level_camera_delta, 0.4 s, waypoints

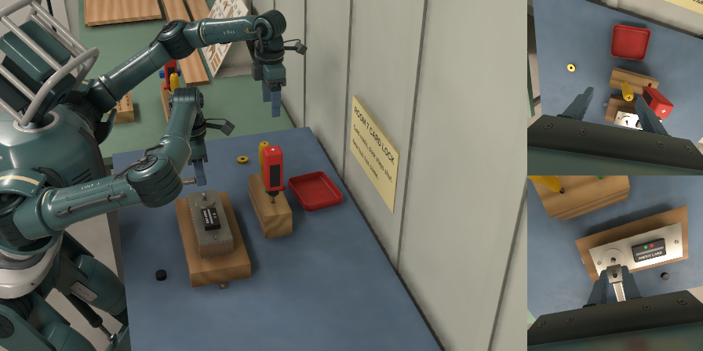R -176 925 1391, 7 100 2, 18 1 -98, 23. L -1 814 1546, 0 100 0, 26 0 -97, 74. Base. Camera 1932, -1 55 83, 100 2 0

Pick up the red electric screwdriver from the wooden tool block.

R459532459501560503477 L503497403500501500500 B499500500
